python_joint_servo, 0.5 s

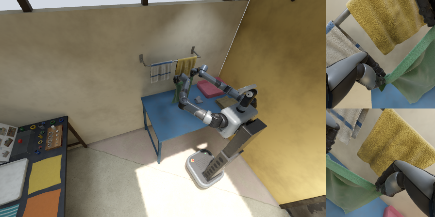R joints 67 25 -35 70 29 -75 38, 782 -91 440, 17 1 -99, 98 5 17, 0, tips 15 38 124, 24 49 125, 6 50 126, -13 47 121. L joints 81 45 -72 75 57 -53 50, 788 113 407, 17 -3 -99, -98 13 -17, 0, tips 15 -36 123, 24 -52 125, 6 -51 125, -13 -47 121. Torso joints 799. Base. Camera -289 944 1469, 56 -34 -75, -48 -88 5
right.servo_j([1.166, 0.431, -0.611, 1.217, 0.501, -1.306, 0.664])
right.gripper.move(0.000)
right.move_thumb(0.015, 0.038, 0.124)
right.move_index(0.024, 0.049, 0.125)
right.move_middle(0.006, 0.050, 0.126)
right.move_ring(-0.013, 0.047, 0.121)
left.servo_j([1.405, 0.788, -1.262, 1.303, 0.991, -0.926, 0.869])
left.gripper.move(0.000)
left.move_thumb(0.015, -0.036, 0.123)
left.move_index(0.024, -0.052, 0.125)
left.move_middle(0.006, -0.051, 0.125)
left.move_ring(-0.013, -0.047, 0.121)
torso.move(0.799)
base.move(0.000, 0.000, 0.000)

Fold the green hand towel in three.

right.servo_j([1.197, 0.410, -0.614, 1.104, 0.540, -1.222, 0.597])
right.move_thumb(0.023, 0.078, 0.101)
right.move_index(0.022, 0.026, 0.112)
right.move_middle(0.006, 0.036, 0.118)
left.servo_j([1.389, 0.735, -1.278, 1.231, 0.950, -0.904, 0.899])
left.move_thumb(0.023, -0.076, 0.102)
left.move_index(0.022, -0.024, 0.111)
left.move_middle(0.006, -0.037, 0.117)
